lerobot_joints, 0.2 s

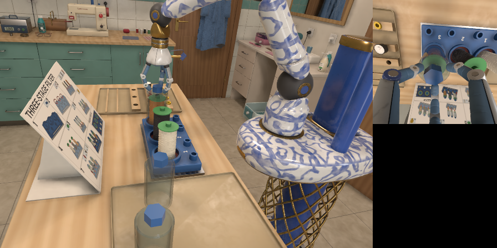R joints 2 28 -35 95 18 62 -105, 477 -221 203, 0 0 -100, 46 89 0, 52, tips 0 -34 147, 30 17 147, -29 17 146. Torso joints 592. Base. Camera 648 661 552, -28 -83 -49, -96 27 9
{"j1.pos": 1.8, "j2.pos": 28.1, "j3.pos": -34.9, "j4.pos": 95.3, "j5.pos": 17.9, "j6.pos": 62.1, "j7.pos": -104.8, "grip.pos": 36, "thumb_x.pos": 0.0, "thumb_y.pos": -33.9, "thumb_z.pos": 146.9, "index_x.pos": 30.0, "index_y.pos": 17.5, "index_z.pos": 147.0, "middle_x.pos": -28.7, "middle_y.pos": 16.7, "middle_z.pos": 146.3, "t1.pos": 591.9, "forward.pos": 0.0, "left.pos": 0.0, "turn_left.pos": 0.0}

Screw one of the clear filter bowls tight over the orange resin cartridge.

{"j1.pos": 5.0, "j2.pos": 27.3, "j3.pos": -30.7, "j4.pos": 95.2, "j5.pos": 15.6, "j6.pos": 61.7, "j7.pos": -128.5, "grip.pos": 36, "thumb_x.pos": 0.0, "thumb_y.pos": -33.9, "thumb_z.pos": 147.0, "index_x.pos": 29.9, "index_y.pos": 17.4, "index_z.pos": 147.0, "middle_x.pos": -28.8, "middle_y.pos": 16.3, "middle_z.pos": 146.2, "t1.pos": 591.7, "forward.pos": 0.0, "left.pos": 0.0, "turn_left.pos": 0.0}
